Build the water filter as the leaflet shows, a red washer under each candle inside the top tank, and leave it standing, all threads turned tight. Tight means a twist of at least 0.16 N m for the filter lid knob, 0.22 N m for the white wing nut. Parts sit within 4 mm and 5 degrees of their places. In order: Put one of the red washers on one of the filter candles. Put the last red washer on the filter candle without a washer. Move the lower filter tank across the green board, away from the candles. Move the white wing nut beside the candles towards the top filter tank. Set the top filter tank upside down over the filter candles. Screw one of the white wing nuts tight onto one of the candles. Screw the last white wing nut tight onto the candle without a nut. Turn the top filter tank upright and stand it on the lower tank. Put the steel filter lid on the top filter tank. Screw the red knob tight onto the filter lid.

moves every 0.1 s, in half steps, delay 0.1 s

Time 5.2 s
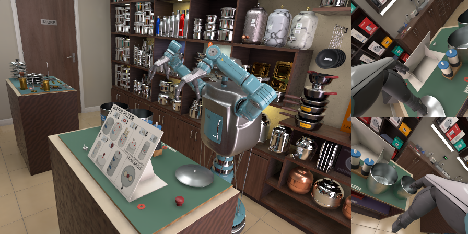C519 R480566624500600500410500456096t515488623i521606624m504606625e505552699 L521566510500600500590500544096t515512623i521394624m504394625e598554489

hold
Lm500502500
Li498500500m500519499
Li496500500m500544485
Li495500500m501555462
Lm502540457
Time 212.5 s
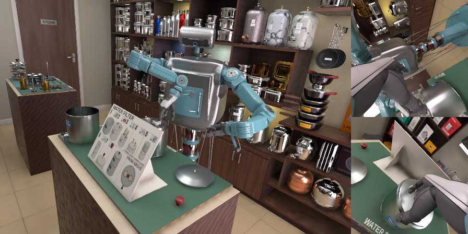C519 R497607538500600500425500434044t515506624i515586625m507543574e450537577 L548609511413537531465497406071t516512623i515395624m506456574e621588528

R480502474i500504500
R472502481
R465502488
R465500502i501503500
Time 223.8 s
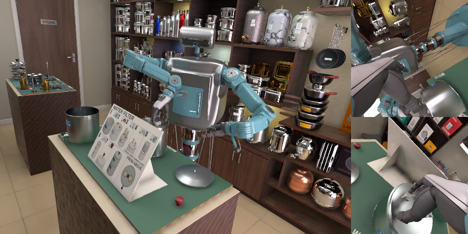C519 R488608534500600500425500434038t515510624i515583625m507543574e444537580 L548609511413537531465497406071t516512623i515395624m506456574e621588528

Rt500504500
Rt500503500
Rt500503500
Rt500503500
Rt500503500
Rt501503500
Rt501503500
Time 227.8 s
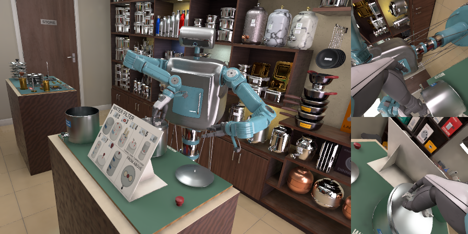C519 R488608534500600500425500434011t515539624i515586626m507543574e444537580 L548609511413537531465497406071t516512623i515395624m506456574e621588528

Rt500503500
Rt500501500
Rt500504499i500494500m500500499
Rt501509496i501487499m500500497
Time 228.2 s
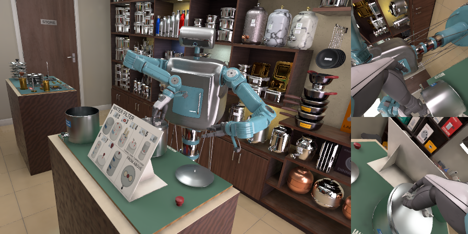C519 R488608534500600500425500434008t515542624i515585626m507543574e444537580 L548609511413537531465497406071t516512623i515395624m506456574e621588528

Rt501514494i501483498
Rt501509496i501488499m500500497
R498500499t500507498i500491499m500500497
R496500498t500507498m500500497
R495500497t501508497i501490499m500500497
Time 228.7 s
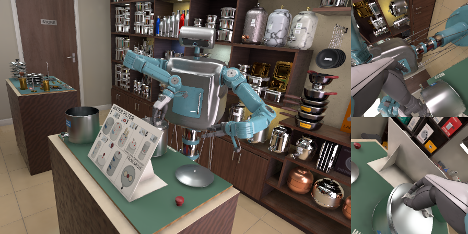C519 R488608534500600500425500434001t516546623i516579625m507544570e444537580 L548609511413537531465497406071t516512623i515395624m506456574e621588528

R496500495t501510497m500500497
R496500495i501489499m500500497
R496500495m500500497
R493500496t501510496
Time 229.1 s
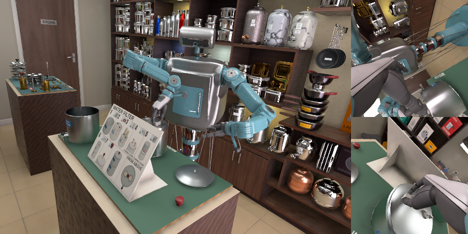C519 R487608533500600500425500434000t516546623i516579625m507544566e444537580 L548609511413537531465497406071t516512623i515395624m506456574e621588528

R494500494t501513495i500488499m500501498
R494500494t502514494i501486498
R494500494m500501499
R492500494t501514494
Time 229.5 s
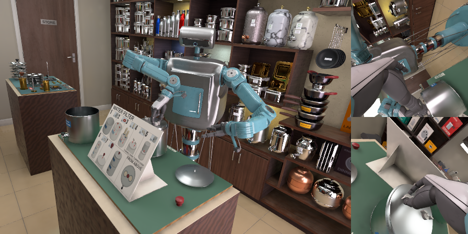C519 R486608532501600500425500434000t516546624i515578626m507544563e443537581 L548609511413537531465497406071t516512623i515395624m506456574e621588528

R492502494500504500500
R490504493500536500500
R489508492499580502500
R489508494499606502500i500489498e563522463
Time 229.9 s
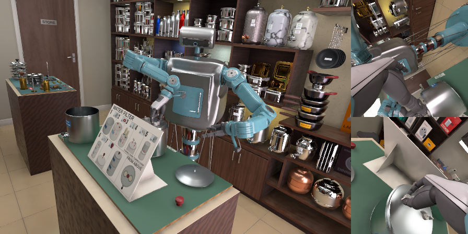C519 R486608531501600500419501442001t515544624i516577625m507545563e445538580 L548609511413537531465497406071t516512623i515395624m506456574e621588528

R490506497502612501500e561532467
R490506502502612501500e552558471
R492506507502612501500e546550477
R494506508502612501500t503517494i500491499e544518485
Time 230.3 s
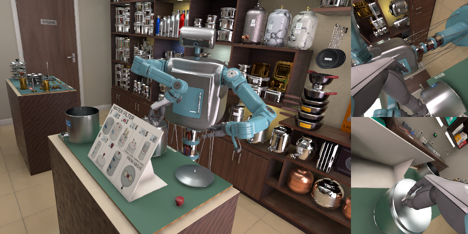C519 R485608530501600499401501515002t515543624i516575625m507545563e457545573 L548609510413537531465497406071t516512623i515395624m506456574e621588528

R494506508502612501500e541502488
R495506509502614501500t504518493i500494499e532504490
R495506509502614501500e517516493
R496506507503612499500
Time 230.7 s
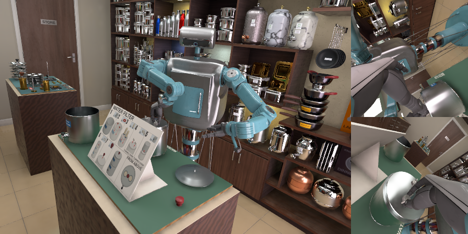C519 R485608530501600499443501582003t513540625i517573625m507545563e466547570 L548609510413537531465497406071t516512623i515395624m506456574e621588528

R496506507503612499500e475534505
R498506508503612499500t507519492i499495499e450532512
R501506507503612499500e429520523
R503506506501612498500
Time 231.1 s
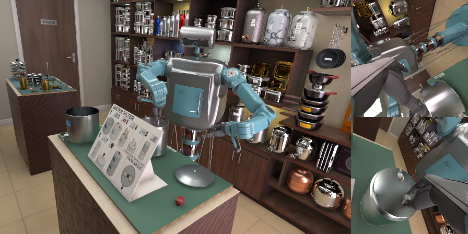C519 R484608530500600499520501598003t513542625i517574625m507545563e461552571 L548609510413537531465497406071t516512623i515395624m506456574e621588528

R505504507502608496500
R508504506502576496500
R509504505502534496500
hold
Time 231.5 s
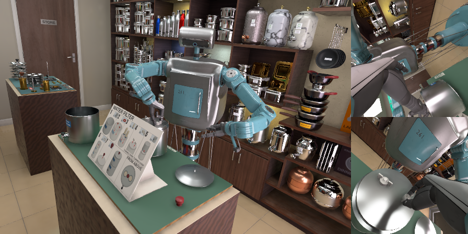C519 R483608530499600499579501562002t516542624i516575625m507545563e444553578 L547609511413538531465497406071t516512623i515395624m506456574e621588528

hold
hold
hold
hold
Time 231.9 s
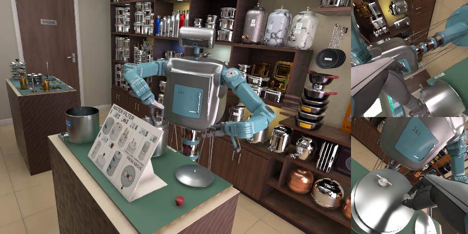C519 R483608530500600499581501559002t516542624i516575625m507545563e443553579 L547609511413538531465497406071t516512623i515395624m506456574e621588528

hold
R512504504501534498500
R512504504501570498500
R510504503501586498500
R511504501501588498500
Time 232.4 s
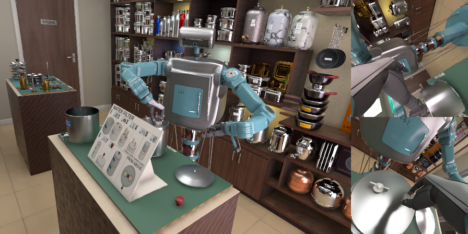C519 R483608531499600499595501530003t517542624i516574625m507545563e437553583 L547609511413538531465497406071t516512623i515395624m506456574e621588528

R512504499501590498500
R513502498500584496500
R511502497498552495500t501519493
R512502495499520497500
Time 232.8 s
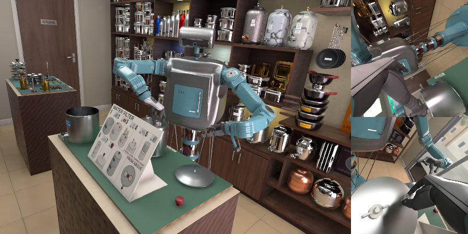C519 R483608531500600500596500472003t518542624i516574625m507545563e425549594 L547609511413538531465497406071t516512623i515395624m506456574e621588528

hold
hold
hold
hold
Rt500520492
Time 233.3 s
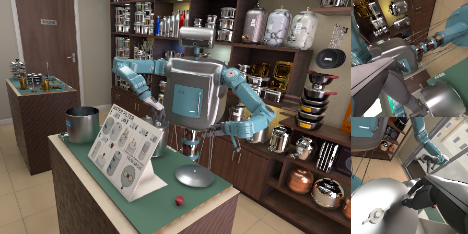C519 R484608531500600500595500468003t518542625i516574625m507545563e424548596 L547609511413538531465497406071t516512623i515395624m506456574e621588528

Rt500518493i500495500
R509500496t500508497i500498500
R509498496t501500500i500500499
R509496496499494497500t500499500i500501500
R506494497498484499500t500499500i500502500
R505492498500458500500i500503500
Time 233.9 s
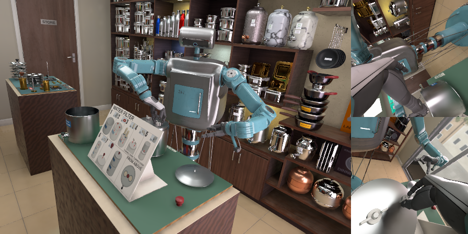C519 R484607531500600500596500471008t518537626i516575625m507545563e424548595 L548609511413537531465497406071t516512623i515395624m506456574e621588528

R503488499500426500500t499500499i500504500
R504486497500402500500t498493498i500505500m500499505
R504488500500386500500t497485497i500503500m500498507
R504488502500378500500t498487499i499500500m500498507
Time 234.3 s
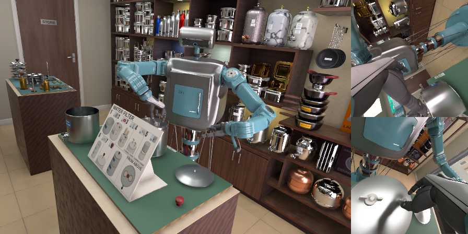C519 R484605530500600499596500526014t517533625i516580625m507544566e432551587 L548609511413538531465497406071t516512623i515395624m506456574e621588528

R503488504502376501500i499497500m500500506
R501492503501376503500t499498501i499496501
R502496501499376502500i500496500m500501503e600480460
R502500501499376502500i500496500e582466473
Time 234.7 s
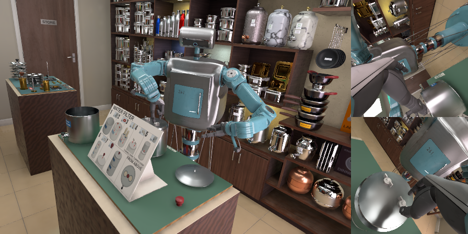C519 R484603531501600499540500592023t515522624i515577625m507543573e454551573 L548609511413537531465497406071t516512623i515395624m506456574e621588528

R502498501501378503500i500496500e562458485
R500500500501378503500i500496500
R498500499501378503500e503472504
R497500501500378500500e477488506
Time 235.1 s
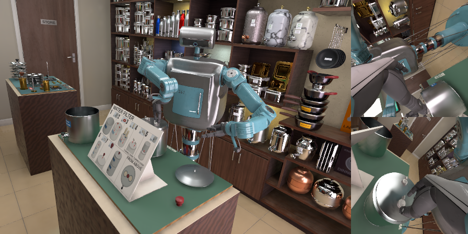C519 R484603531500600500454501589021t515522625i515572625m507544574e466544570 L548609511413537531465497406071t516512623i515395624m506456574e621588528

R498500499500378500500e458498511
R501504498500380500500e448498517
R502510496499382502500e452470522
R503508499499414502500e470454518
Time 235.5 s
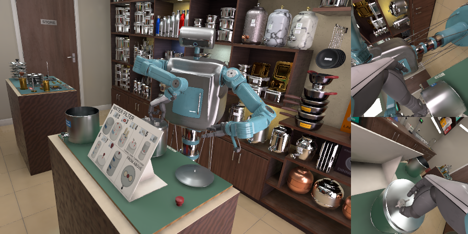C519 R484604530500600500402500520020t515522625i515571625m507544574e459542572 L548609511413537531465497406071t516512623i515395624m506456574e621588528

R501504503500462500500e486472513
R499502502501492498500
hold
hold
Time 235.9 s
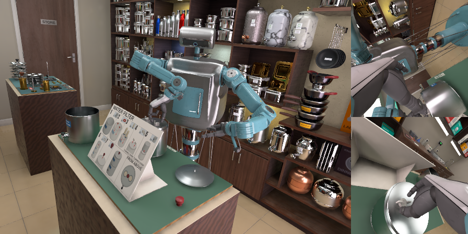C519 R484605531500600500400500491020t515522625i515571625m507544574e455536575 L548609511413537531465497406071t516512623i515395624m506456574e621588528

R502500501
hold
hold
R500510500t500505499i500496500
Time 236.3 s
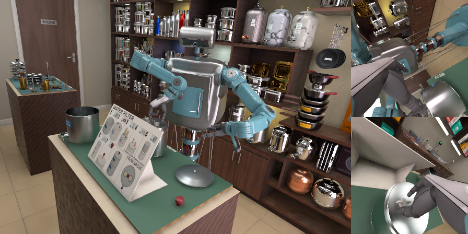C519 R484605531500600500400500492020t515522625i515571625m507544574e455536575 L548609511413537531465497406071t516512623i515395624m506456574e621588528

R500520500500502500500t500506499
R500516500500510500500t500505500i500496500
R500506500500522500500t500503500i500495500e509524491
R500504500500546500500t500503500e511552488
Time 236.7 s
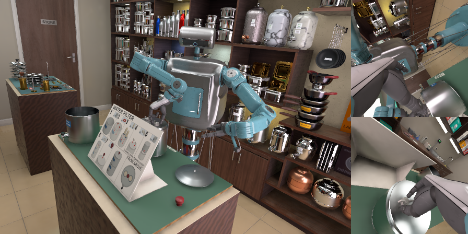C519 R484608531500600500400500497013t515528624i515567625m507544574e455538574 L548609511413537531465497406071t516512623i515395624m506456574e621588528

R500508500500570500500t500504500i500495500e522562484
R499508502500588500500t500499500i500499500e536538483
R499504502500598500500t501505498i501494498m500500499e542506486
R502500501500602500500t502511497i502489497m500500497e540498489
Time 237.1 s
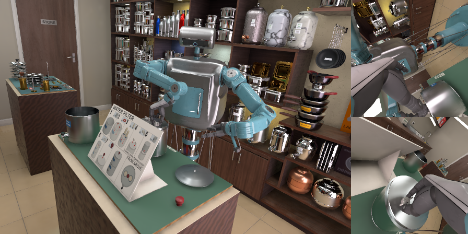C519 R484609531500600500413500549011t515528624i515564626m507544574e460548571 L548609511413537531465497406071t516512623i515395624m506456574e621588528

R502500501500596500500t502515495i502486495e529502493
R500498500500562500500m500500497
Rt502515496i502486496m500500497
Rm500500497
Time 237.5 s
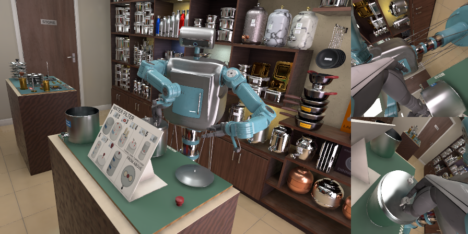C519 R484609531500600500452500588008t515530624i516562625m507544570e466548570 L548609511413537531465497406071t516512623i515395624m506456574e621588528

R500498500500500500500m500500497
Ri502486495m500500497
hold
Rm500500497
hold
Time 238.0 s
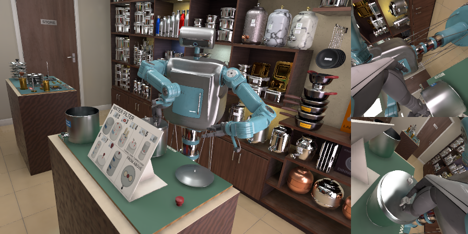C519 R484609531500600500452500588008t515530624i516562625m507544566e466548570 L548609511413537531465497406071t516512623i515395624m506456574e621588528

hold
R500500500500506500500m500501498
R500500500500544500500
R502498501500584500500
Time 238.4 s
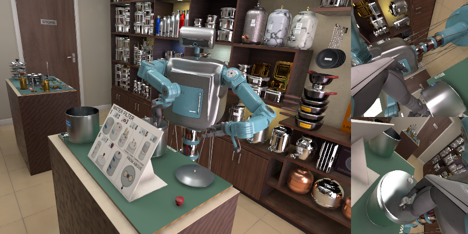C519 R484609531500600500453500588008t515530624i516562625m507544564e466548570 L548609511413537531465497406071t516512623i515395624m506456574e621588528

R500498500501602498500
R500500500501606498500
R500500500500608500500
R500500500500608500500
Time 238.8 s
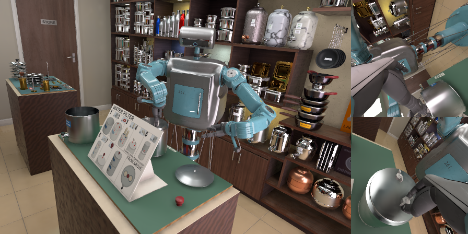C519 R485609531500600500519500598008t515530624i516562625m507545563e462552571 L548609511413537531465497406071t516512623i515395624m506456574e621588528

R500498500500606500500
R500498500501600498500
R502498501501564498500
R502498501501524498500
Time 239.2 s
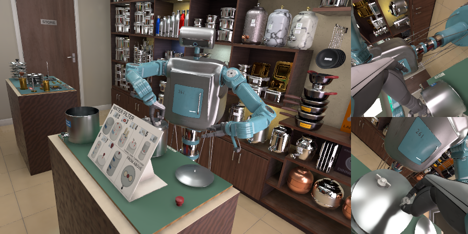C519 R485609531500600500582500557008t515530624i516562625m507545563e443553579 L548609511413537531465497406071t516512623i515395624m506456574e621588528

hold
hold
R500498500498500499500
hold
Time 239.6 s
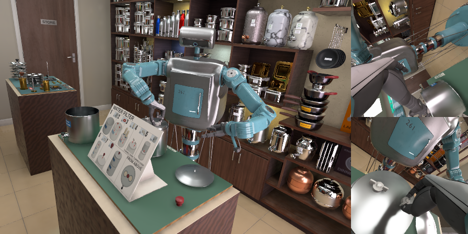C519 R485609531500600500588500548008t515530624i516562625m507545563e441553580 L548609511413537531465497406071t516512623i515395624m506456574e621588528

hold
R502498501500508500500
R500500500500546500500
R501500498500588500500
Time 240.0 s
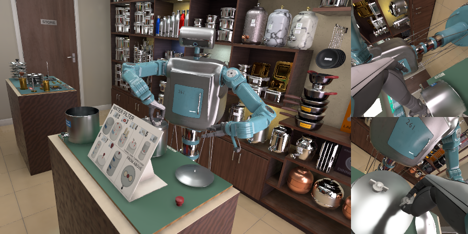C519 R485609531500600500589500546008t515530624i516562625m507545563e440553581 L548609511413537531465497406071t516512623i515395624m506456574e621588528

R498498499500610500500
R500498500501606498500
R503498499500568496500
hold
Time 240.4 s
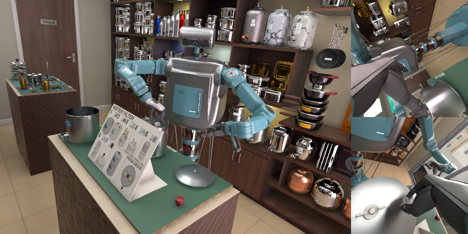C519 R485609531499600500598501478008t515530624i516562625m507545563e426549593 L547609511413537531465497406071t516512623i515395624m506456574e621588528

hold
R501498498500500500500
hold
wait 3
R503494499t503514496i501488496
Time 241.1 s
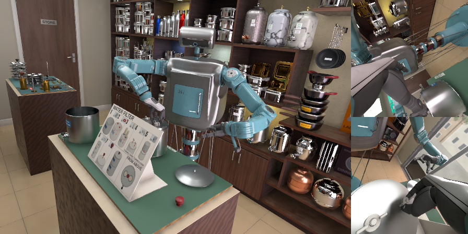C519 R485609531501600500595499468009t515530624i516562625m507545563e425548595 L548609511413537531465497406071t516512623i515395624m506456574e621588528

R500492500500498500500t501506499i500495499
R501490498500490500500t500499500i501500500
R501488498499478502500i501501500
R502486501499448502500t499499500i500501500
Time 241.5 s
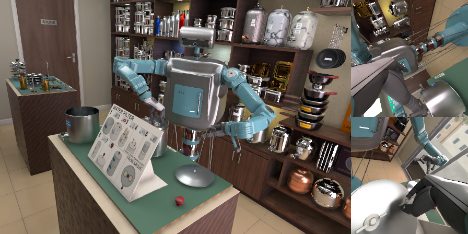C519 R485608530501600500596499470010t515529624i516563625m507545563e425548595 L548609511413537531465497406071t516512623i515395624m506456574e621588528

R499488502499418502500t500498500i500503500
R500490500502396501500t500495500i500506500m500499504
R500490500502384501500t500495500i499506500m500498507
R501490503502380501500m500498507
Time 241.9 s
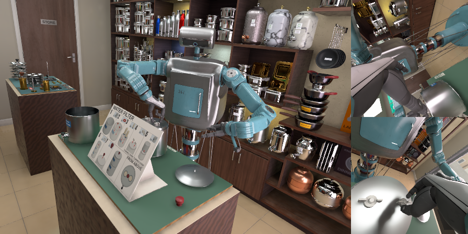C519 R485605530500600499597500523014t515526624i516566625m507545564e434551586 L547609511413538531465497406071t516512623i515395624m506456574e621588528

R501492503499378502500i499502500m499500506
R499494502499378502500i500501500m499501505
R499498502500378504500i500501500m500500502e593482466
R499500502500378504500m500500502e577460478
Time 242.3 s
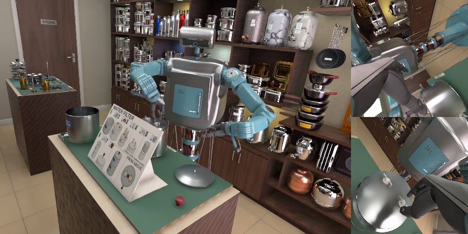C519 R485603531502600499544500590019t514523624i515570625m506543572e455551573 L548609511413537531465497406071t516512623i515395624m506456574e621588528

R498500499498378504500
R496500500499378502500
R497502501501378503500e493480505
R498500499499378502500t501500500e470490509
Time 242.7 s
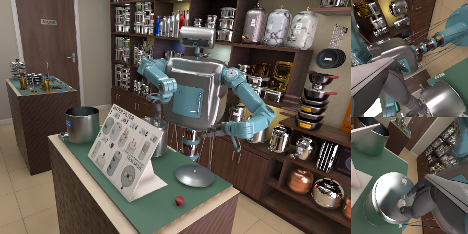C519 R485603531501600500458501591019t514523624i515571625m506543574e466544570 L548609511413537531465497406071t516512623i515395624m506456574e621588528

R499500497500378500500e454498514
R499504497500380500500
R501510498499388502500e457460522
R502508501499428502500e474460518
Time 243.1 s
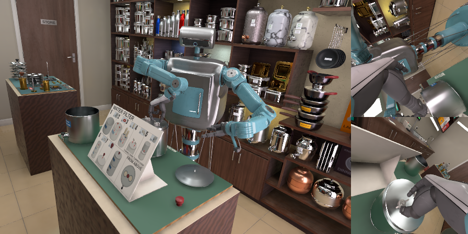C519 R484604531501600500403501524019t515523624i515571625m506543574e458541573 L548609511413537531465497406071t516512623i515395624m506456574e621588528

Re491478509
R500500500501496498500
hold
hold
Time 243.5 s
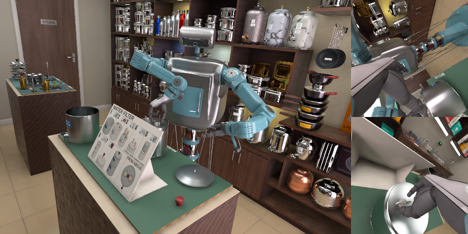C519 R484605531500600500400500491019t515523624i515571625m506543574e455536575 L548609511413537531465497406071t516512623i515395624m506456574e621588528

R500500500500502500500
hold
hold
R500502500
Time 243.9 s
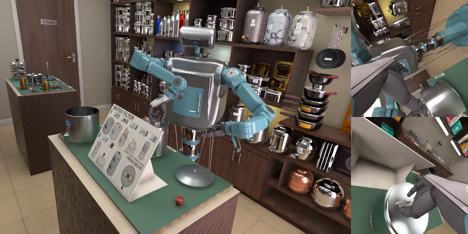C519 R484605531500600500400500492019t515523624i515571625m506543574e455536575 L548609511413537531465497406071t516512623i515395624m506456574e621588528

R500512500t500505500i500496500
R500520500500502500500
R500516500500510500500t500505500i500496500
R500506500500522500500t500504500i500496500e506522494
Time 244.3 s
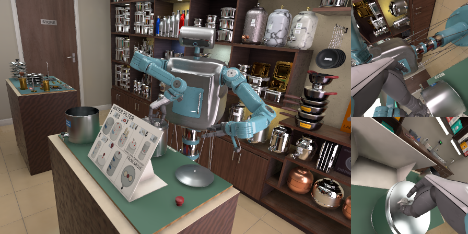C519 R484607531500600500400500493014t515527624i515568625m506543574e455537574 L548609511413537531465497406071t516512623i515395624m506456574e621588528

R500504500500548500500t500504500i500496500e508556489
R500506500500572500500t500499500i500495500
R499508502500592500500t500501500i500499500
R499504502500604500500t501507498i501495498m500500499e541510488
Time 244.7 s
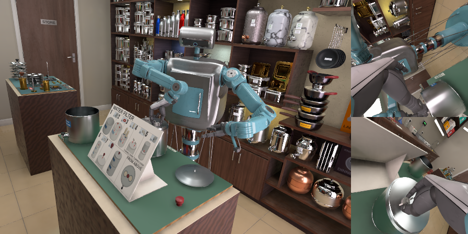C519 R484608531500600500406501533011t515528625i515564626m506543574e458546572 L548609511413537531465497406071t516512623i515395624m506456574e621588528

R501502503500608500500t502513497i502490497m500500497e541498488
R500500500500608500500t502516495i502486495e529502493
R500498500501608498500m500500497
R500498500501608498500m500500497
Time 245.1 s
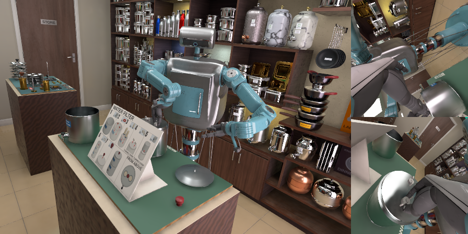C519 R484609531500600499457501590008t515531624i516563625m506543571e465548570 L548609511413537531465497406071t516512623i515395624m506456574e621588528

R500498500500608500500m500500497
R500498500500600500500t501509498i500491498m500500497
R500498500500564500500t501508498i500493498m500500497
Rt501506499i500495499m500500497
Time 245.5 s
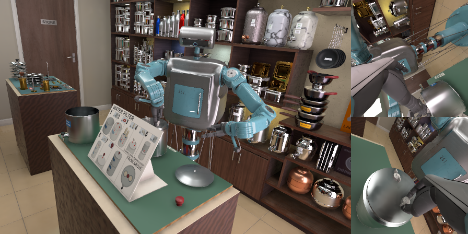C519 R484609531500600500529500596008t514530624i516563625m506543567e461552571 L548609511413537531465497406071t516512623i515395624m506456574e621588528

R502498501500504500500m500500497
Rm500501498
Rt502508498i501493498
Rt502507498i501494498m500501499
hold
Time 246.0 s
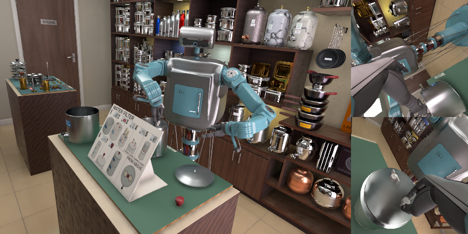C519 R485609531500600500533500594009t515530624i516563625m506544564e459552572 L548609511413537531465497406071t516512623i515395624m506456574e621588528

hold
R500500500500542500500e469494511
R501500498500586500500
R500500500500606500500t501509498i501492498
R500498500501608498500t500507499i500494499
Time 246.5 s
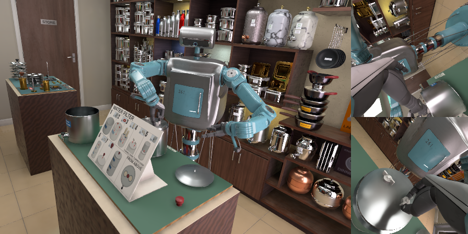C519 R485609531499600499567501574009t515530624i516563625m506545563e452551574 L548609511413537531465497406071t516512623i515395624m506456574e621588528

R501498498501608498500t501508498i501493498
R501498498499606497500t502510498i501491498
R501498498499606497500t501508498i500494498
R501498498499600497500
